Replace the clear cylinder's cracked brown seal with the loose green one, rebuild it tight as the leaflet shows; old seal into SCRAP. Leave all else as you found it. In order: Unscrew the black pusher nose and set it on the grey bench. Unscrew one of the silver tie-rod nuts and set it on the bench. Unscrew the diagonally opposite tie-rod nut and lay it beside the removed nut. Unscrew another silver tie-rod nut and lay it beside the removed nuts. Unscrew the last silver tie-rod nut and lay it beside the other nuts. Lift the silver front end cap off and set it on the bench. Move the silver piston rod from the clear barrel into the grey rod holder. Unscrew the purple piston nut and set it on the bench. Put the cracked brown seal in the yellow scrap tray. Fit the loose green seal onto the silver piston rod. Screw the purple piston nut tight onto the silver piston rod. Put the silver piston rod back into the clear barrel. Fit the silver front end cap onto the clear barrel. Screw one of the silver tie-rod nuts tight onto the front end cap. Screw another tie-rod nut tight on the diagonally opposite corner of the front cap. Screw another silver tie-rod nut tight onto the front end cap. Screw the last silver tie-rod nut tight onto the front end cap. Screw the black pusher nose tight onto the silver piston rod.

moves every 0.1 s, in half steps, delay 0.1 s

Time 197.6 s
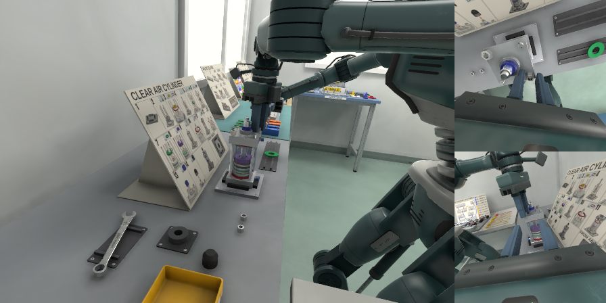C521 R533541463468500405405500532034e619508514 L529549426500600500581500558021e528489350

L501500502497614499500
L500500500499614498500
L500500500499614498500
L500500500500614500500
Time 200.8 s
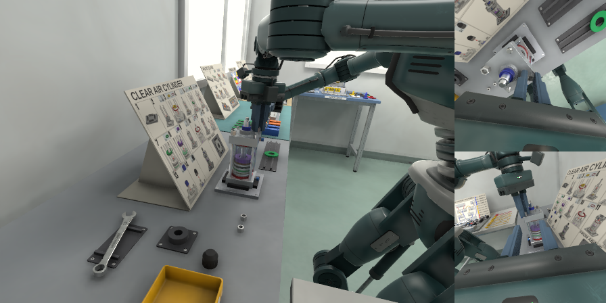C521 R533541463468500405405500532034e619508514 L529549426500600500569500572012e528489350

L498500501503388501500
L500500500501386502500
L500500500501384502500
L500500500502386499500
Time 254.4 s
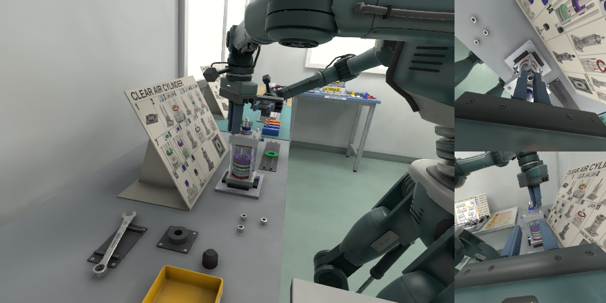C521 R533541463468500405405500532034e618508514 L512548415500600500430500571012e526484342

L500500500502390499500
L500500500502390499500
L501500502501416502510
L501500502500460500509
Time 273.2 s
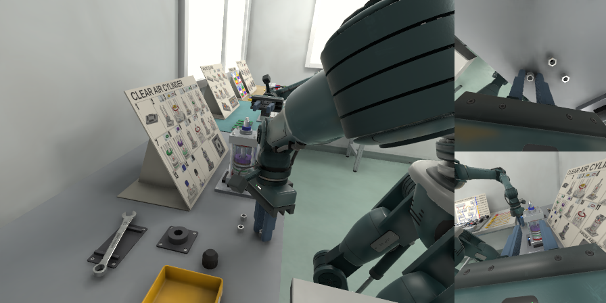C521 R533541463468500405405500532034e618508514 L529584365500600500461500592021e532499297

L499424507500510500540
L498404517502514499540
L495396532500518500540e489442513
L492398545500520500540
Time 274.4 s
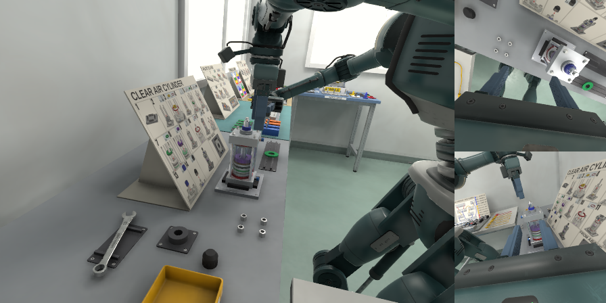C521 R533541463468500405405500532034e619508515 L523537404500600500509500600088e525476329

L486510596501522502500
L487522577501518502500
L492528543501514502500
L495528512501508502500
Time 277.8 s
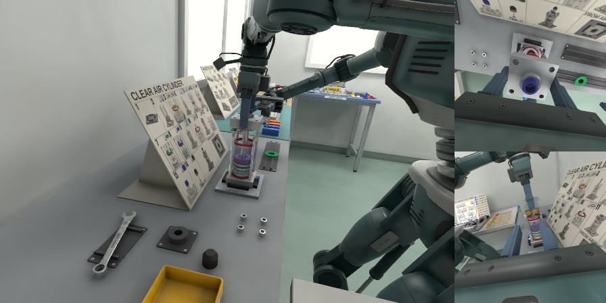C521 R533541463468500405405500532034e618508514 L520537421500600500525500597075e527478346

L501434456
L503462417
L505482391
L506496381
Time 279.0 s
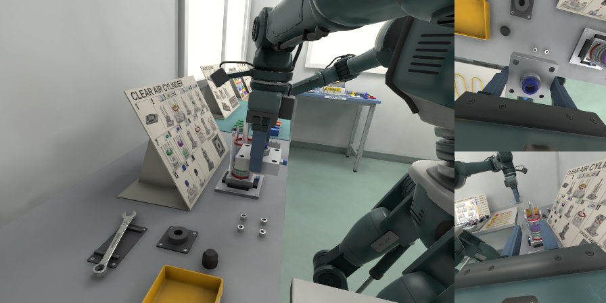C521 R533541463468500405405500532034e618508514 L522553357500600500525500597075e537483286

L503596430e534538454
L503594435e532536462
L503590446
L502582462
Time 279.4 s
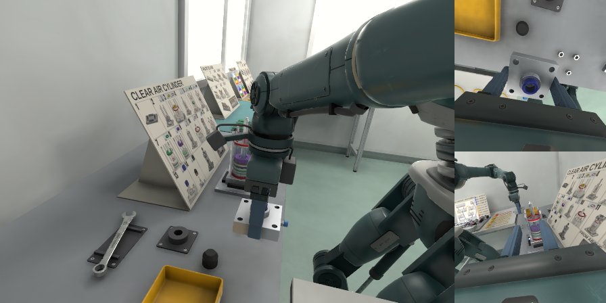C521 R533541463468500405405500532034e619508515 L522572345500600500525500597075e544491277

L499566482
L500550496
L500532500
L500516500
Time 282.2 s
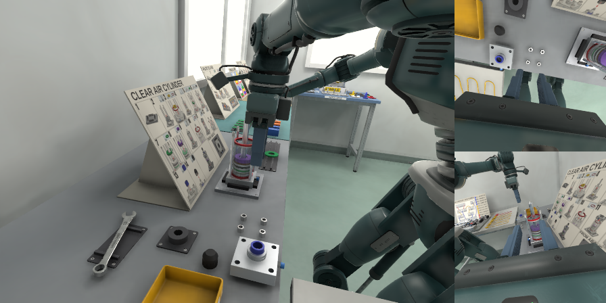C521 R533541463468500405405500532034e619508515 L522541375500600500525500597026e530480300

L497454599501500502500
L495466605e480476602
L495478609
L496490611
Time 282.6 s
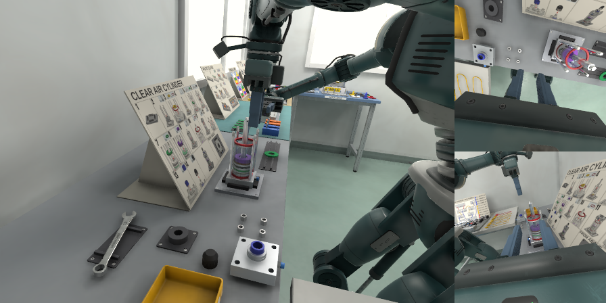C521 R533541463468500405405500532034e618508514 L521534395500600499525501597026e525475323

L496498607
L496500598
L497506570
L499510539
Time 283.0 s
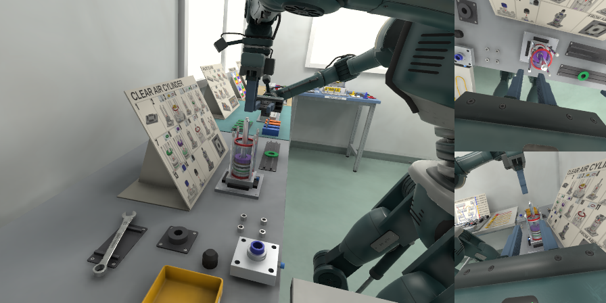C521 R533541463468500405405500532034e618508514 L521533417500600499525500597026e527476343

L497508515
L497504504
hold
hold
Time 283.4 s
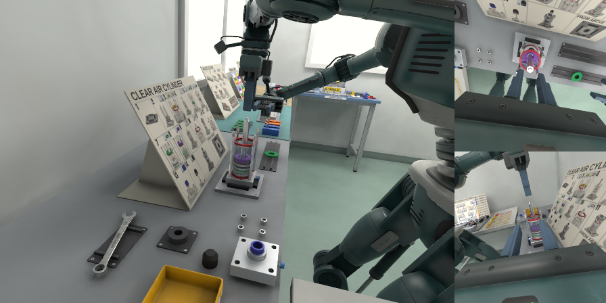C521 R533541463468500405405500532034e618508514 L521534421500600500525500597026e527476345

L500516500
L498534501
L498542501
L499542498
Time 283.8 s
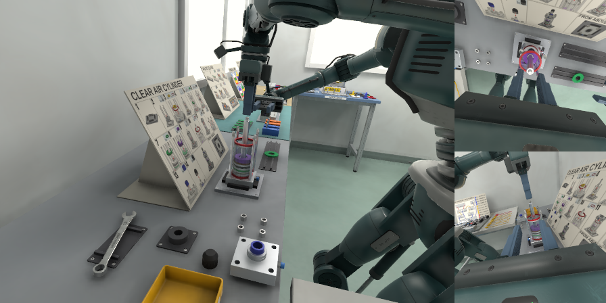C521 R533541463468500405405500532034e618508514 L520539421500600500525500597026e527480346

L499534498
L500522500
L500510500
hold
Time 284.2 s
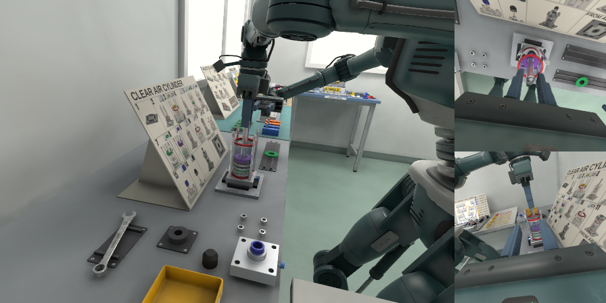C521 R533541463468500405405500532034e618508514 L520545421500600500525500597026e526482346

hold
L500500500500500500474
hold
hold
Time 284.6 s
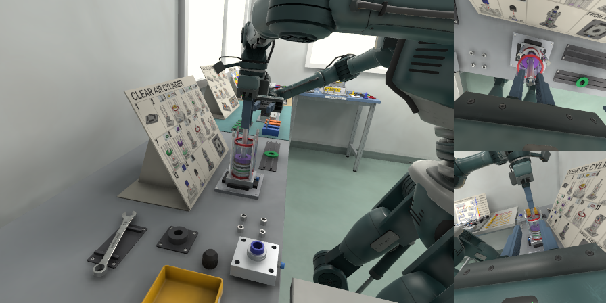C521 R533541463468500405405500532034e618508514 L520545421500600500525500597015e526482346

hold
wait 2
L500492500
L500482500
L500462500
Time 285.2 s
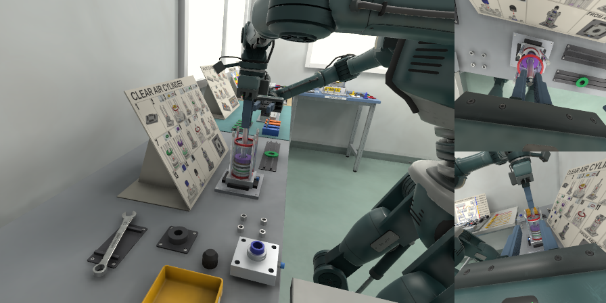C521 R533541463468500405405500532034e618508514 L520545421500600500525500597015e526482346

L500450500
L501442502
L500440500
L501440502
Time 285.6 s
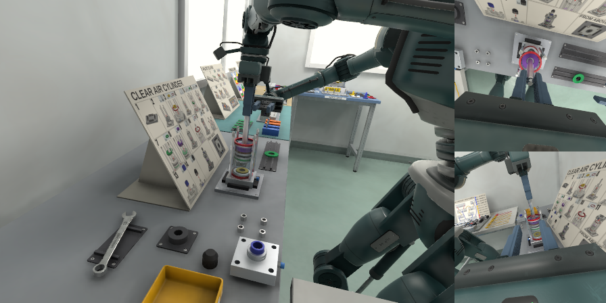C521 R533541463468500405405500532034e618508514 L520534421500600500525500597015e527476345

L500442500
L500442500
L500442500
L500432500500496500500
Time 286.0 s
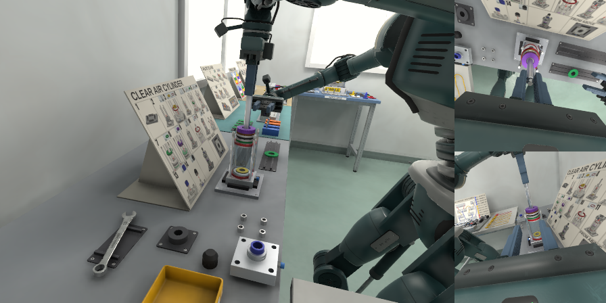C521 R533541463468500405405500532034e618508514 L520520421500600500525500597015e528469346

L497426495500488500500
L481440465503462501500
L462464430503434501500
L449482405500422500500
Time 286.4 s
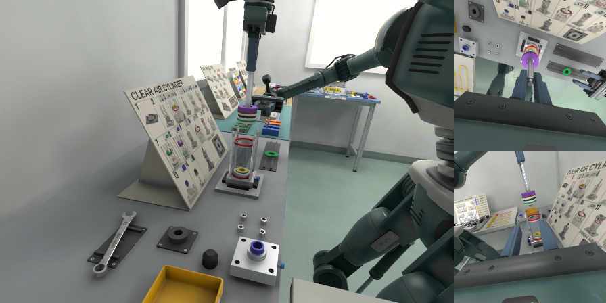C521 R533541463468500405405500532034e618508514 L517508415500600501504499600015e528463339

L445496398499422498500
L444508396500420500500
L445518398500418500500
L447532401500418500500
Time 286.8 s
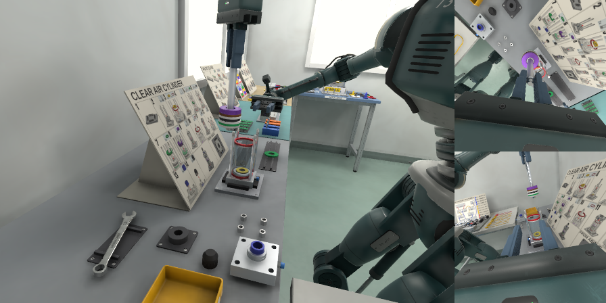C521 R533541463468500405405500532034e618508514 L505509393500600500446500584015e528464319

L448546408502418499500
L453560414502420499500e508522439
L456572419500420500500e508526448
L459580424500422500500e508532455
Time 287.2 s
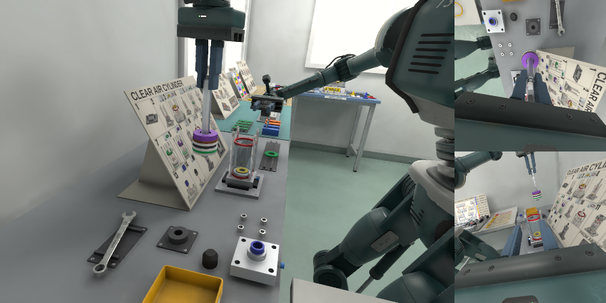C521 R533541463468500405405500532034e618508514 L493521373500600501407500536015e530469305

L462582430500424500500
L470584444500426500500
L479582461500434500500
L490564481500458500500
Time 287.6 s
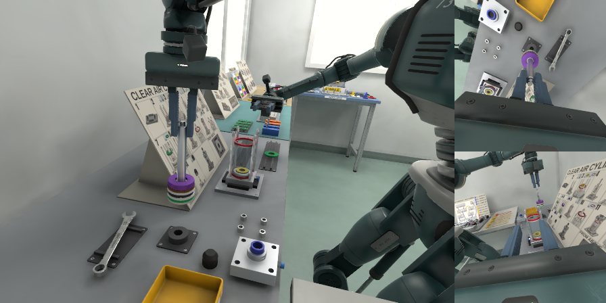C521 R533541463468500405405500532034e619508514 L485542359500600500404500473015e531478298

L497538495499484498500
L501516502
L501502502500500500500
hold
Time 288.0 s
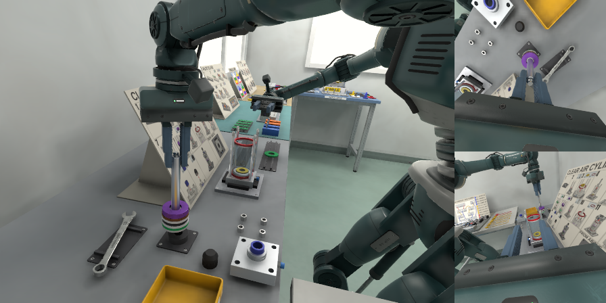C521 R533541463468500405405500532034e619508514 L485548358500600500406500466015e530480299

hold
hold
hold
L505500502
L508502502
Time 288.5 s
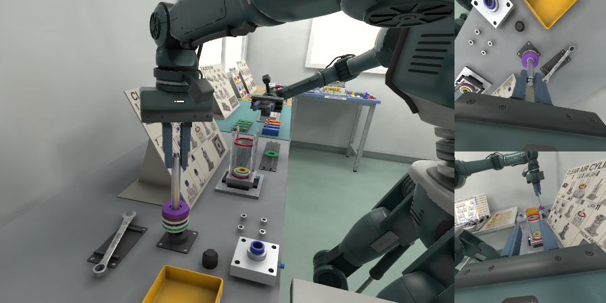C521 R533541463468500405405500532034e619508514 L485548358500600500406500466015e530480299

L507504501
L504506500
L503508501
L500508500
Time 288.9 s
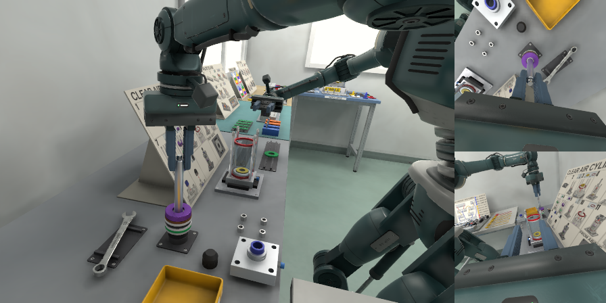C521 R533541463468500405405500532034e618508515 L486550358500600500406500466015e531481298

L500506500
L500506500
L500508500
L500508500
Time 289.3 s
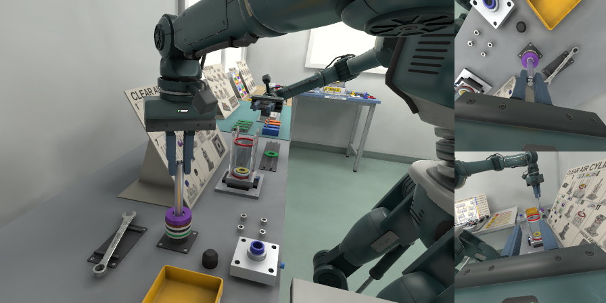C521 R533541463468500405405500532034e618508515 L486552358500600500406500466015e530482298

hold
hold
R490494478497506499530 L500502500500500500510
R480488450495514496500
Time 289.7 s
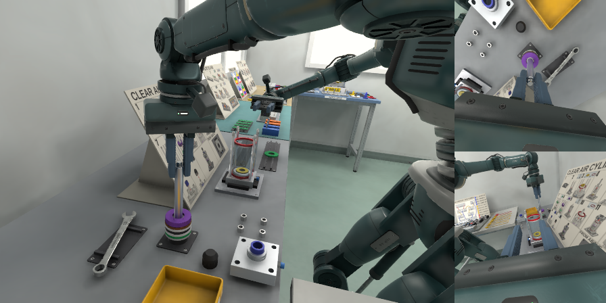C521 R532540460465499406406501535044e619508514 L486552358500600500406500466024e530482299

R470484423496524493500
R460480406497530490500
R458482398500532487500
R459484395506530485500
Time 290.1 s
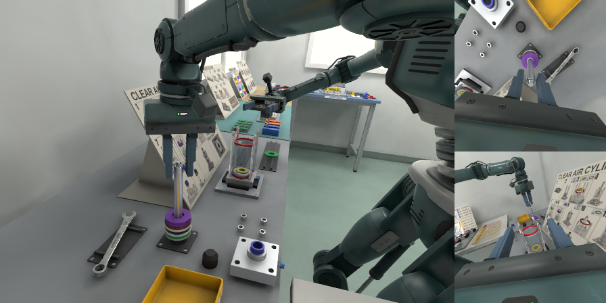C521 R524537442448501414415508552064e619510514 L486552358500600500406500466025e530482299

R459490395516528483500
R461494398522526481500
R465496410526522486500
R471500425528516489500e397450483
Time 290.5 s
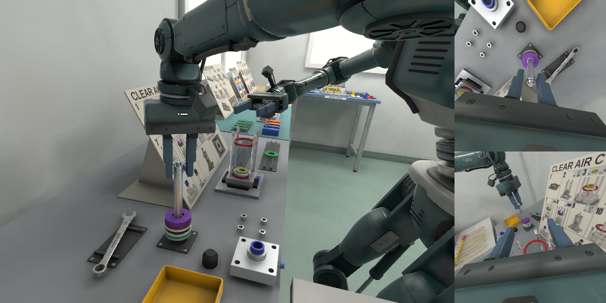C521 R516536419434520427427509568064e604508512 L486553358500600500406500466025e530482299

R474506430531514490500
R475518420540514490500
R469524412550516491500
R468536411553518494500
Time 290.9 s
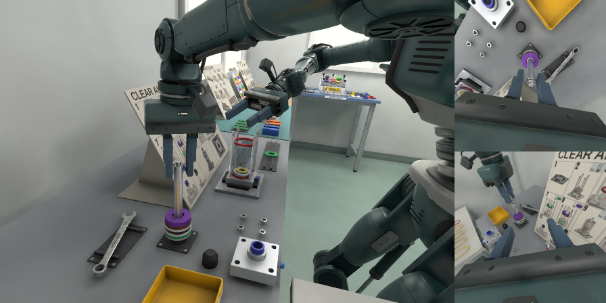C521 R510539402429544444435493576064e577498500 L486553358500600500406500466025e530482299

R470546414552520499500
R468554415540522503500
R468562415523524506500
R466570416502522504500
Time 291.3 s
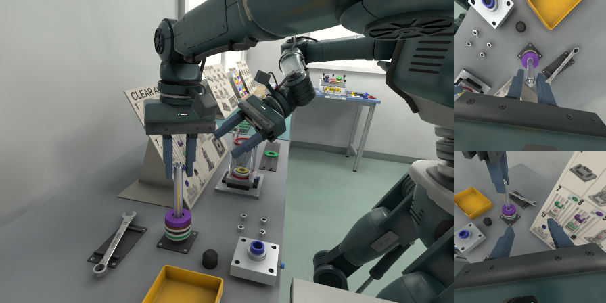C521 R503551383422556472448468580064e555501470 L486553358500600500406500466025e530482299

R467574418483518498500
R469574426467514490500
R472570431458512486500
R480552450464508488500
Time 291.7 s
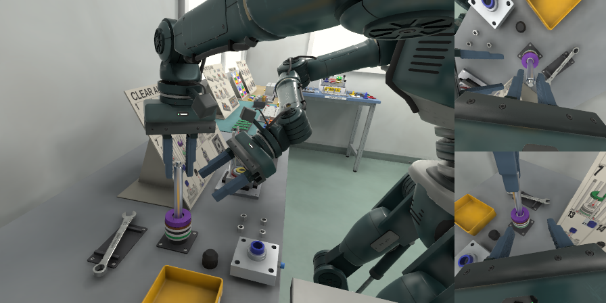C521 R496567366422555470457488589064e555517453 L486553358500600500406500466025e530482299

R488534470475504491500
R494516489486502496500
R497506499
hold
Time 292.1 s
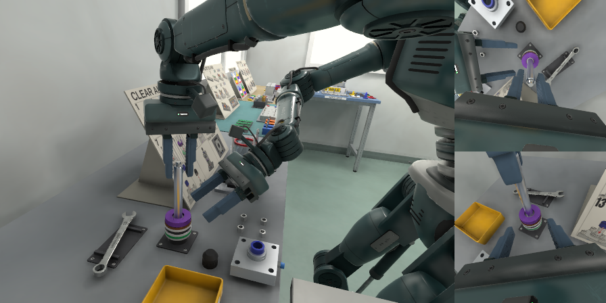C521 R494571362424554465459500591064e557521450 L486553358500600500406500466025e530482299

hold
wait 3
R498498501
hold
hold
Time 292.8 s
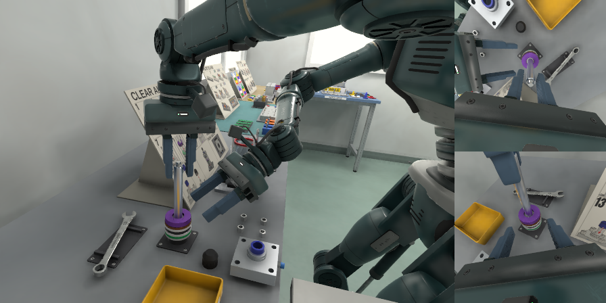C521 R494571362424554465459500591064e557521450 L486553358500600500406500466025e530482299

hold
R485502492 L498500501
R467506486 L496498502
R461506482
R461504482 L498500501
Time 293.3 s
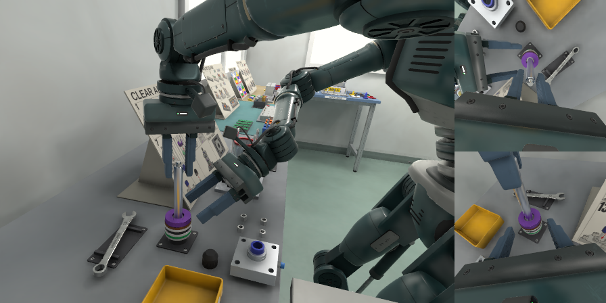C521 R489572360424554465459500591064e556521446 L486552358500600500406500466025e530482299

R469504485
R478502489
R488502495
hold
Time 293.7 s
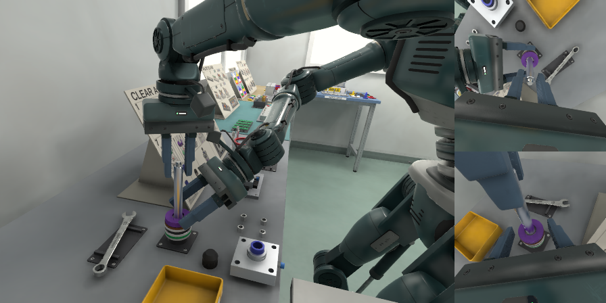C521 R483573357424554465458500591064e555520441 L486552358500600500406500466025e530482299

hold
R500500500500500500460 L500500500501500502475
R500500500500500500460
R500500500500500500460 L500500500500500500500
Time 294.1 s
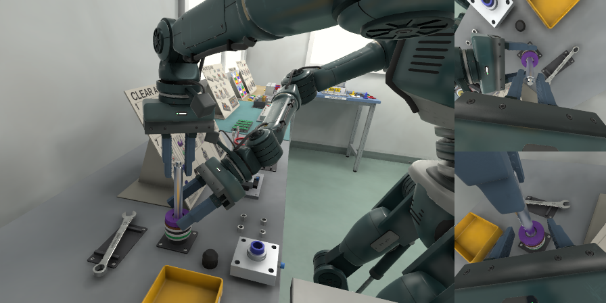C521 R483573357424554465458500591059e555520441 L486552358500600500406500466016e530482299

R500500500500500500460
R498500501500500500490
R498500501500500500490
R498500501500500500490
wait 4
L500500500498546501500
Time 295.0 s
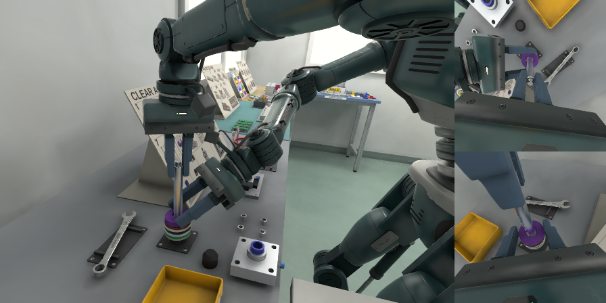C521 R483573357424554465458500591048e555520441 L486552358500600500406500466015e530482299

L500498500498594501500
L499498498498608501500
L499498498498610501500
L499498498498610501500
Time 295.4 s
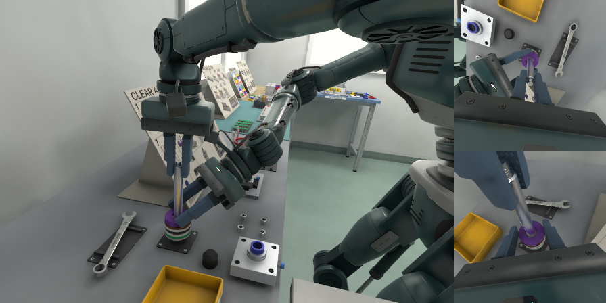C521 R483573357424554465459500591047e555520441 L486552358500600501405500530015e530483299

L499498498498610501500e500496500
L500498500498610501500
L500498500496610502500
L500498500498610501500
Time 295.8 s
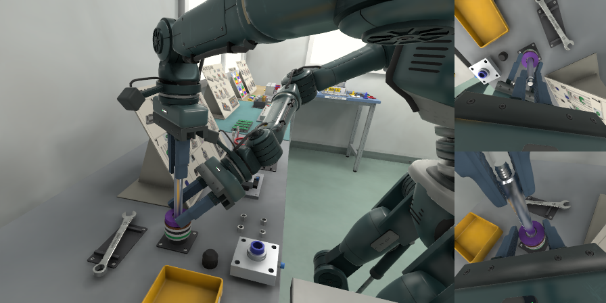C521 R483573357424554465458500591047e556520441 L486552358500600501459499591015e530483299

L499498498497608499500
L499498498497608499500
R499500503 L500498500498610501500
L499498498498610501500
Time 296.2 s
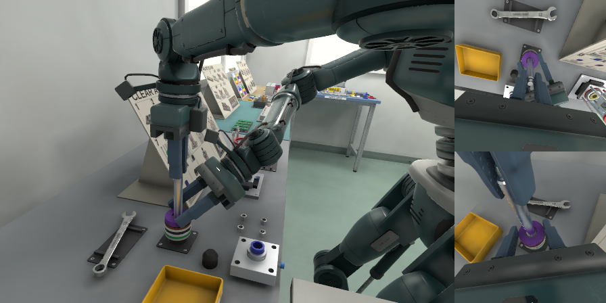C521 R483573357424554465458500591047e555520441 L486552359500600500540500592015e530484299

L499498498498610501500e499492503
L499498498498608501500
L499498498498608501500
L499498498498610501500
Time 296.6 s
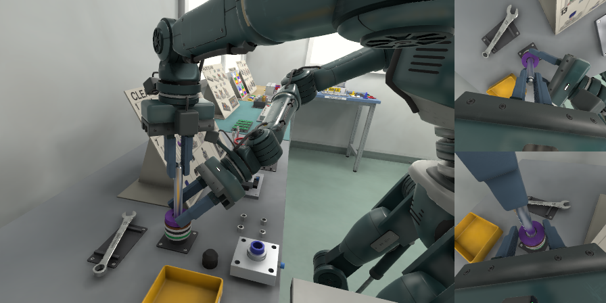C521 R483573357424554465458500591047e555520441 L486552359500600501598499522015e530484299

L499498498496610502500
L499498498496608502500
L499498498498608501500
L499498498498608501500
